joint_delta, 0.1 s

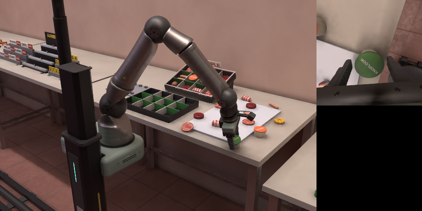R joints 65 27 2 113 30 35 -17, 327 -415 40, 34 1 -94, -88 -34 -32, 70. Torso joints 487. Base. Camera -831 -1109 762, 66 64 -39, 69 -72 -3

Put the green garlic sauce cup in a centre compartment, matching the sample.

R500505502500503494498500
